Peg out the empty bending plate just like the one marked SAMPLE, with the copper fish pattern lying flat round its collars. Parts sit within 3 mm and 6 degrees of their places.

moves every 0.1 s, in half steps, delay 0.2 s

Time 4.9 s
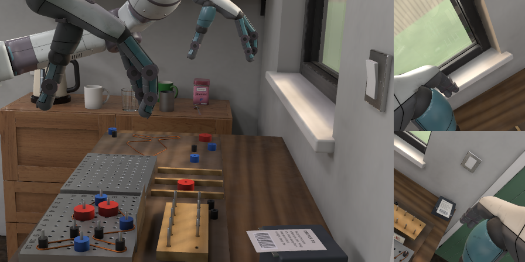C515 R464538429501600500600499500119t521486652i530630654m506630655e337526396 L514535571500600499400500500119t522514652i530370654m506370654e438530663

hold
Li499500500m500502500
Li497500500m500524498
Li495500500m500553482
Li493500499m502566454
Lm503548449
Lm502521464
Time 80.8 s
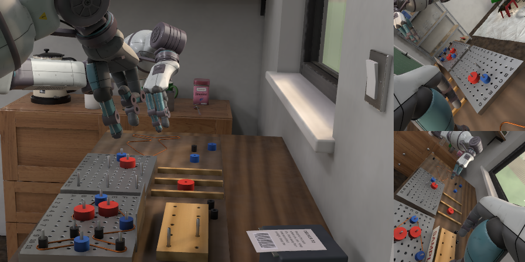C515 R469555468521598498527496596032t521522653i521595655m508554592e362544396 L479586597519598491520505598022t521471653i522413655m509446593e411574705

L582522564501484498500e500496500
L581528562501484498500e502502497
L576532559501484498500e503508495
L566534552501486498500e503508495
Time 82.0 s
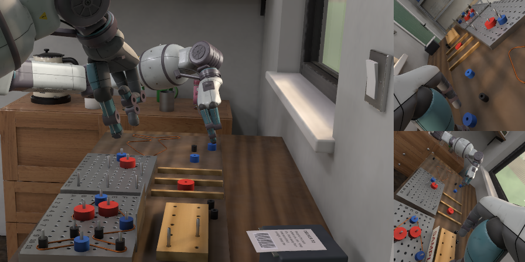C515 R469555468521598498527496596032t521522653i521595655m508554592e362543396 L513601624521598496498505600022t521472653i522413655m509446593e412578704

L500510500
L500518500
L500522500
L500524500t500498500i500503500
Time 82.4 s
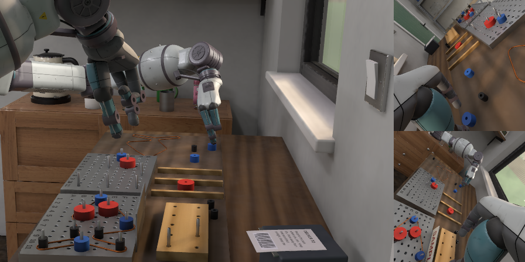C515 R469555468521598498527496596032t521522653i521595655m508554592e362543396 L513602624521598496498505600022t521472653i522413655m509446593e412578704

L500518500t500494500i500506500
L500512500
Lt500495500i501506500
Lt500496500i501506500
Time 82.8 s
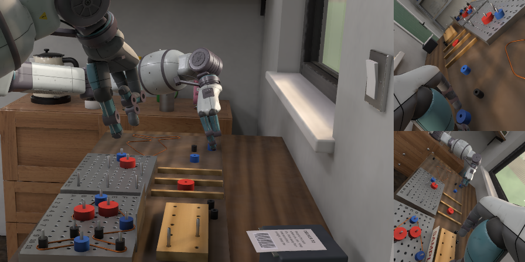C515 R469555468521598498527496596032t521522653i521595655m508554592e362543396 L513606624521598496498505600017t521468653i523416655m509446593e411580704

Lt500496500i501506500
Lt500499500i500501500
L498498499t500497499i500504499m500500499
L497486498t501494498i501507498m500500496
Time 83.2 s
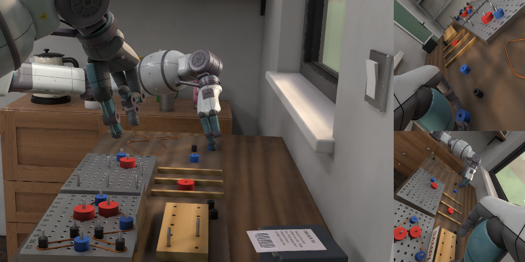C515 R469555468521598498527496596032t521522653i521595655m508554592e362543396 L513607624521598496498505600010t521464654i523422656m509446593e411580704

L494472491t501493498i501508498
L482462467t500492498i501508498m500500496e506480499
L467460442m500500496e506480499
L454462423m500500496e508486496
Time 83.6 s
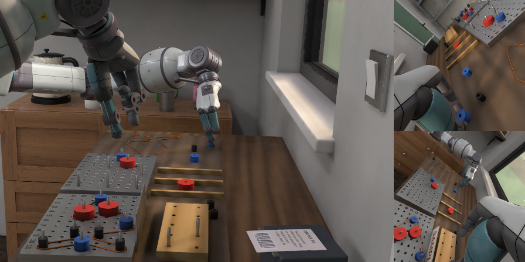C515 R469555468521598498527496596032t521522653i521595655m508554592e362543396 L512603623521598496498505600009t522464653i523423655m509446590e411579704

L448468411t501493499m500500496e511494491
L447470406e518492486
L444474406m500500496e520490482
L444478406e522492479
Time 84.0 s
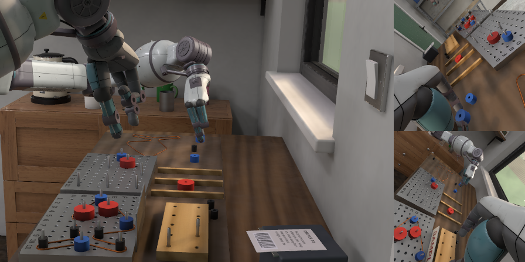C515 R469555468521598498527496596032t521522653i521595655m508554592e362543396 L502595606521598496498504600009t521464653i523423655m509446585e413576703

L444480403m500500496e526494474
L444484403e529494469
L444486403m500499498e532494466
L445488404e533492464
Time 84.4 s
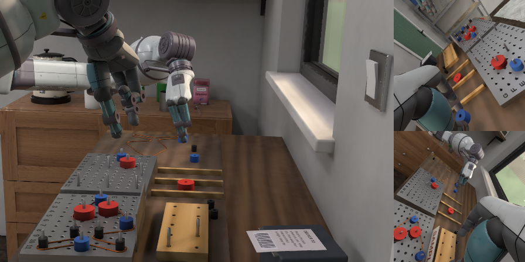C515 R469555468521598498527496596032t521522653i521595655m508554592e362543396 L491591585521598496498504600009t521464653i523423655m509446580e418574699

L445490404
L444494406
L445500409
L454506420
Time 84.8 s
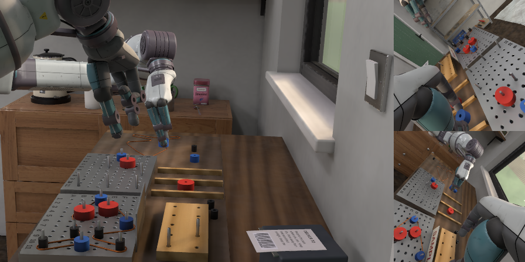C515 R469555468521598498527496596032t521522653i521595655m508554592e362543396 L479588565521598496498504600010t521464653i523423655m509445579e425572690

L464510437
L476516458e513502478
L486520478
L493514493
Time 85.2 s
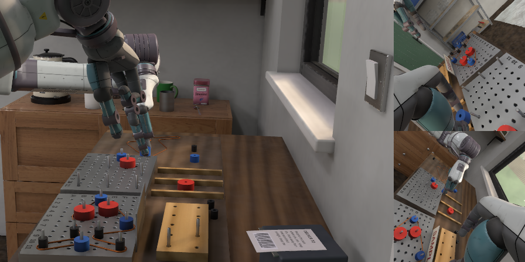C515 R469555468521598498527496596032t521522653i521595655m508554592e362543396 L469590549521598496498504600010t521464653i523423655m509445579e432573681

hold
hold
hold
L503502500
L503506500
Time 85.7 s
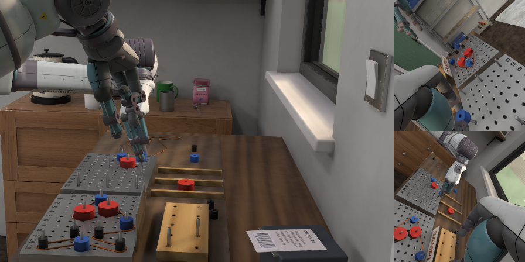C515 R469555468521598498527496596032t521522653i521595655m508554592e362543396 L468592547521598496498505600010t521464653i523423655m509445579e433573679

L502510501
L500512500
L500510500
hold
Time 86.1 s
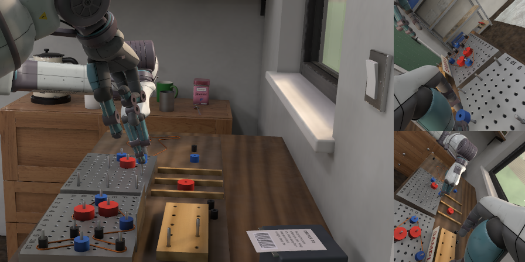C515 R469555468521598498527496596032t521522653i521595655m508554592e362543396 L469594547521598496498505600010t521464653i523423655m509445579e432574679

hold
hold
L500512500
L500524500
L500532500
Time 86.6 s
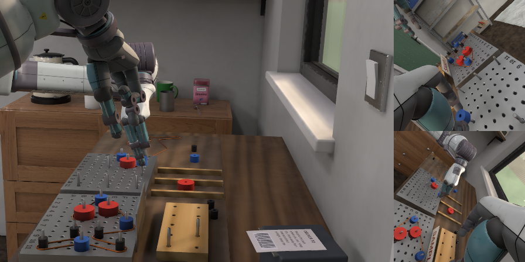C515 R469555468521598498527496596032t521522653i521595655m508554592e362543396 L469595547521598496498505600010t521464653i523423655m509445579e432575680

L500530500t501494499i501506499
L500522500t500498500i500502500
Lt500501500i500499500
L500502500
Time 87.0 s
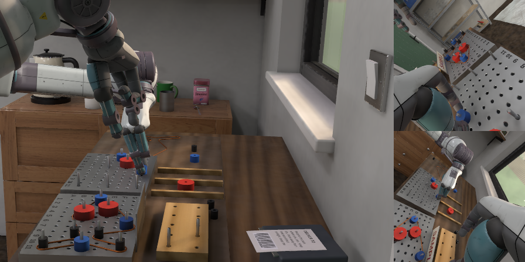C515 R469555468521598498527496596032t521522653i521595655m508554592e362543396 L469601547521598496498505600010t521464653i523422655m509445579e431578680

Lt500501500
Lt500501500i500499500
Lt500503500i499497500
Lt500506499i499492499m500500502
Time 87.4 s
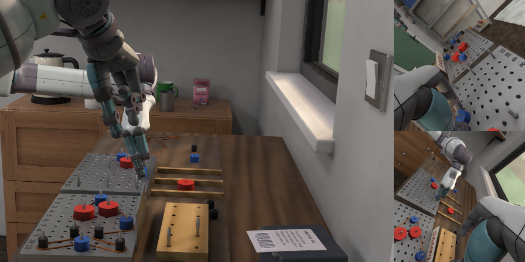C515 R469555468521598498527496596032t521522653i521595655m508554592e362543396 L469602547521598496498505600012t521465654i523421655m509445579e431579680

Lt500505500i499494500m500503505
Lt500502500m500502509
Li500499500m500501509
L500488500m499499507
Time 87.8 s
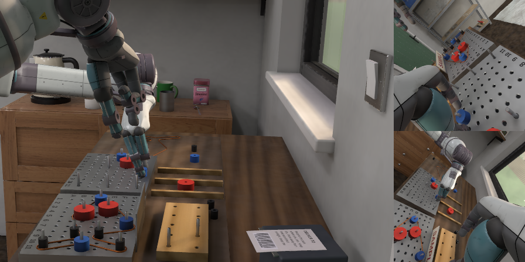C515 R469555468521598498527496596032t521522653i521595655m508554592e362543396 L469602547521598496498505600020t521471653i522414655m509447583e431579680

L499470502t500499500i500501500m499498504
L506448509t501502500i500498500m500499502e506466499
L513432519m500499502e503458507
L532436545t500502500
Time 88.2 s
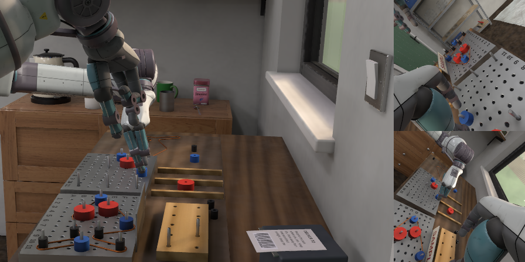C515 R469555468521598498527496596032t521522653i521595655m508554592e362543396 L469598548521598496498505600020t521470653i522414655m508446591e432578680

L548456571m500500501
L560480587
L563498591
L563512591e468504541
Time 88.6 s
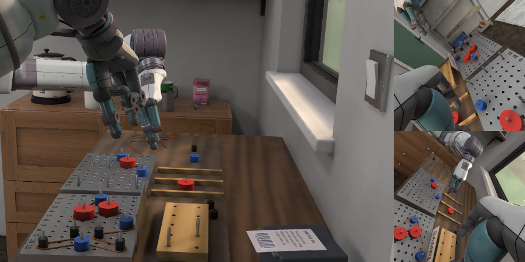C515 R469555468521598499527496596032t521522653i521595655m508554592e362543396 L476586559521598496498505600023t521472653i523412655m509445593e430571684

L562518589
L559526586
L557534585
L551540573
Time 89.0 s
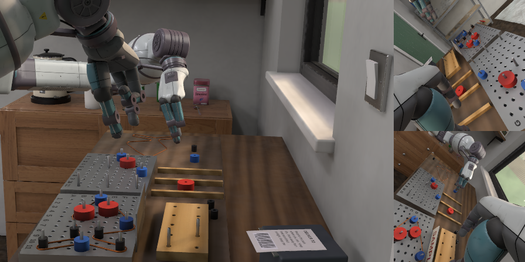C515 R469555468521598499527496596032t521522653i521595655m508554592e362543396 L490588578521598495498505600023t521472653i523412655m509446593e423573693

L541542559e483512517
L525540537e486510512
L513536519e490512507
L505522506
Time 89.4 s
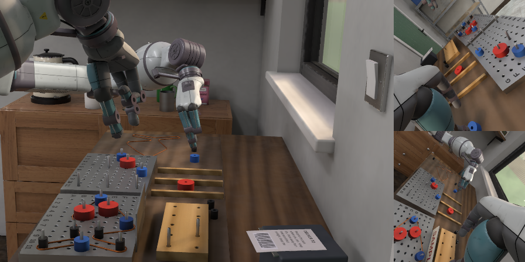C515 R469555469521598498527496596032t521522653i521595655m508554592e362543396 L499597593521598495498505600023t521472653i523412655m509446593e418577698

L502508501
L500500500
hold
hold
L500506500
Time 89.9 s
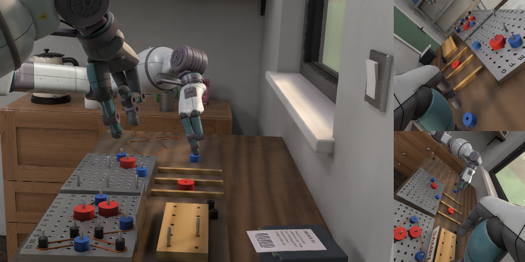C515 R469555468521598498527496596032t521522653i521595655m508554592e362543396 L501601594521598496498505600023t521472653i523412655m509446593e417578699

L500516500
L500524500
L500526500t500498500i500502500
L500522500t500495500i500505500
L500514500t500494500i500506500
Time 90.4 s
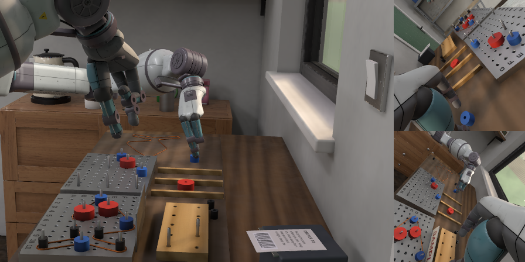C515 R469555468521598498527496596032t521522653i521595655m508554592e362543396 L501604594521598496498505600023t521472653i523412655m509446593e416580699

Lt500495500i501506500
Lt500496500i501506500
Lt500496500i501506500
Lt500496500i501506500
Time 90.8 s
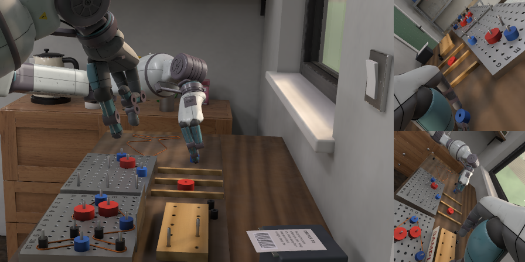C515 R469555468521598498527496596032t521522653i521595655m508554592e362543396 L501607594521598496498505600015t522466653i523418655m509446593e416581699

Lt500499500i500502500
Lt500496499i500505499m500500499
L498490499t501493498i501507498m500501496
L498474496
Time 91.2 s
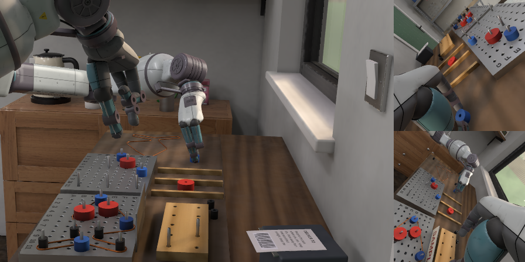C515 R469555468521598498527496596032t521522653i521595655m508554592e362543396 L501607594521598496498505600011t522464654i524422656m509446593e416581699

L485458480t500491498i501509498m500500496
L470450459m500500496e514476490
L455452439t501491498m500500496e520472485
L446458424m500500496e525476479
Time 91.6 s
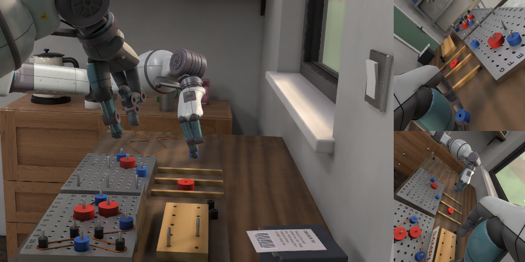C515 R469555469521598498527496596032t521522653i521595655m508554592e362543396 L499602592521598496498505600009t521464653i524423655m509446589e417580698

L442468417e527486473
L440472413m500500496e529488467
L437478413e530488465
L437482413m500500497e531486463
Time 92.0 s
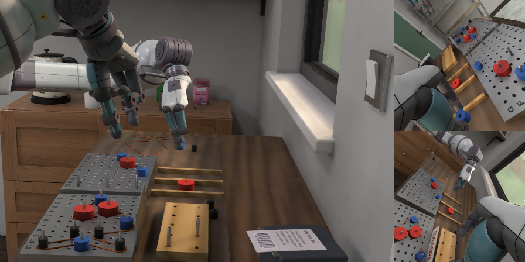C515 R469555468521598498527496596032t521522653i521595655m508554592e362543396 L489593577521598496498504600009t521464653i523423655m509446584e422575694

L437486413m500499498
L438488411
L438490411m500498498
L435492412
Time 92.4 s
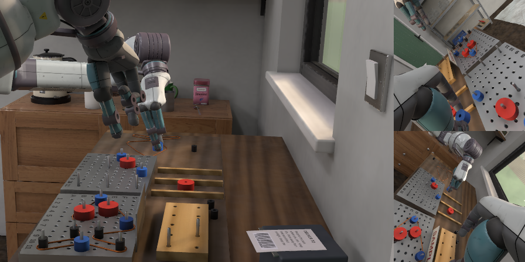C515 R469555468521598498527496596032t521522653i521595655m508554592e362543396 L475589559521598496498504600009t521464653i523423655m509446580e428572686

L437498413e536490440
L440504415e534488438
L447508426
L457514440
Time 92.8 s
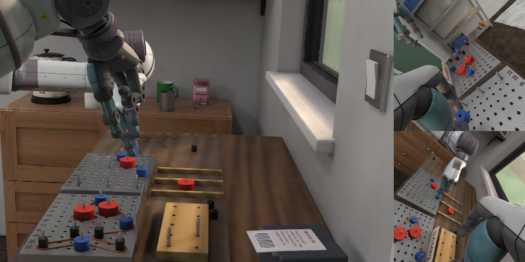C515 R469555468521598498527496596032t521522653i521595655m508554592e362543396 L462588540521598496498504600010t521464653i523423655m509444578e436570674

L469518461
L482522480
L493516493
hold
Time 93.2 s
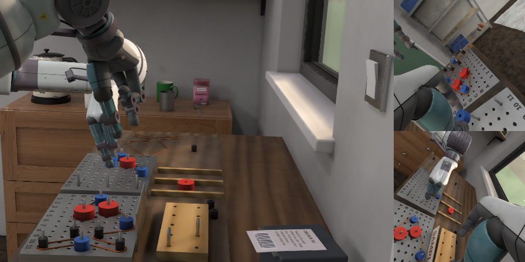C515 R469555468521598498527496596032t521522653i521595655m508554592e362543396 L452590527521598496498504600010t521464653i523423655m509444578e442570663

hold
hold
L500502500
L501506498
L501512498
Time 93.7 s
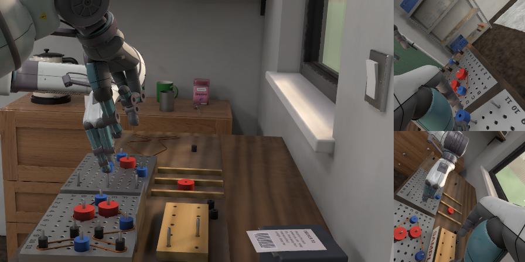C515 R469555468521598498527496596032t521522653i521595655m508554592e362543396 L451592526521598496498505600010t521464653i523423655m509444578e442572662

L500514500
hold
hold
hold
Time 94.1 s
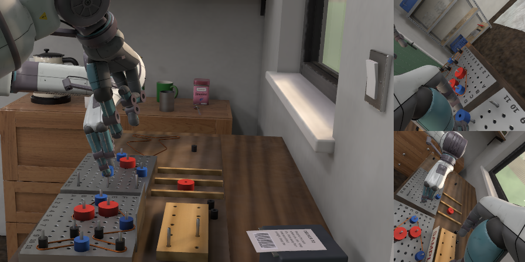C515 R469555468521598498527496596032t521522653i521595655m508554592e362544396 L452595526521598496498505600010t521464653i523423655m509444578e441573662

L500512500
L500526500
L500534500
L502530501t502494499i501506498
L499520502t500498500i500502500
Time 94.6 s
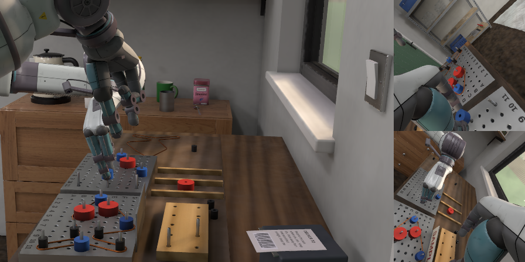C515 R469555468521598498527496596032t521522653i521595655m508554592e362544396 L451597526521598496498505600010t521464653i523423655m509444578e441575663

L499510502t499500500i500499500
Lt499500500
Lt500501500i500499500
Lt500501500
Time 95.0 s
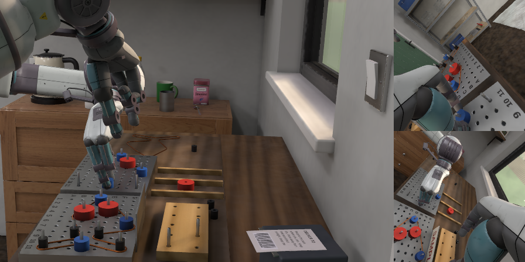C515 R469555468521598498527496596032t521522653i521595655m508554592e362544396 L451602526521598496498505600012t521465654i523422656m509444578e440578663

Lt500503500i499497500
Lt500507499i499492499m500502503
Li499493499m500500505
Lt501503500m500500507
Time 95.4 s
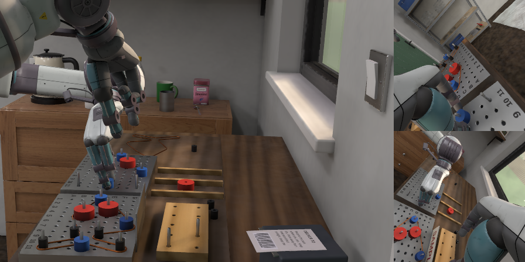C515 R469555468521598498527496596032t521522653i521595655m508554592e362544396 L452602526521598496498505600014t521466654i523420656m509444578e440578663

Lt501497500i501502500m500501512
L500488500t501497500i501503500
L500472500t501494499i501506499m500501504e504476498
L499450504t500498500i500502500m499500502
